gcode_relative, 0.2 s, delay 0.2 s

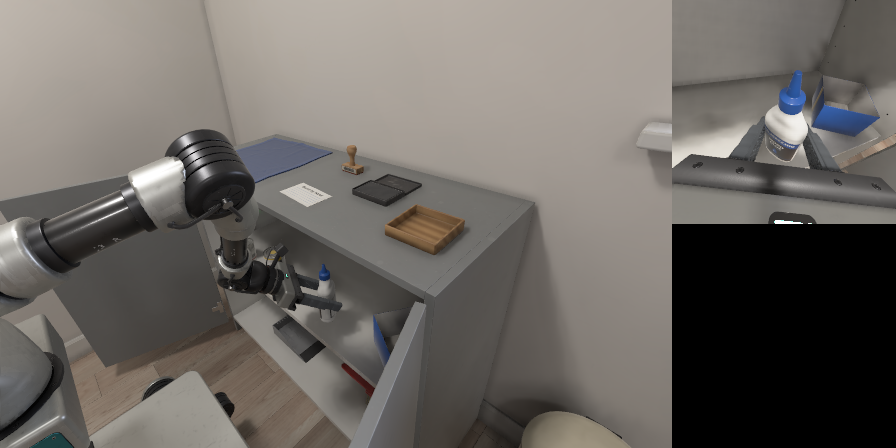R 617 -16 108, 73 -36 -58, -44 -90 0, 60. Camera 199 -533 730, 57 65 -51, 72 -69 -7

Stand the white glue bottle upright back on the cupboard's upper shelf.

G91 G1 X3.2 Y-0.1 Z-11.2 A-0.2 B0.0 C0.1 S55.8
